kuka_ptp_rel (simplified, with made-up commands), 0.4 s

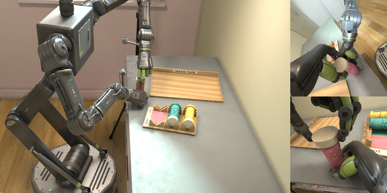R joints 33 29 -79 114 1 -46 106, 363 88 13, -5 71 -70, 100 7 0, 33, tips 20 11 125, 14 74 125, 6 45 63, -10 43 56, -22 42 51. L joints 122 38 -144 125 105 -13 -13, 361 89 127, 1 -1 -100, -22 98 -1, 46, tips 21 -15 125, 23 -76 126, 5 -75 126, -10 -43 56, -22 -42 51. Torso joints 406. Base. Camera 646 -1458 1081, -14 82 -56, 98 20 5

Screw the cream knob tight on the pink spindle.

R: GRIP(46.5)
R: SET_thumb({thumb_x -4.2, thumb_y -4.9, thumb_z -1.1})
R: SET_index({index_x 0.8, index_y 16.1, index_z 0.2})
R: SET_middle({middle_x 0.0, middle_y -2.3, middle_z 7.6})
R: SET_ring({ring_x 0.4, ring_y -2.8, ring_z 5.6})
R: SET_little({little_x 0.5, little_y -2.2, little_z 6.5})
L: GRIP(70.3)
L: SET_thumb({thumb_x -4.8, thumb_y 10.3, thumb_z 0.2})
L: SET_index({index_x -0.1, index_y -11.6, index_z 0.1})
L: SET_middle({middle_x 0.9, middle_y -13.3, middle_z 0.3})
L: SET_ring({ring_x 0.2, ring_y 3.7, ring_z 5.7})
L: SET_little({little_x -0.4, little_y 1.0, little_z 3.0})
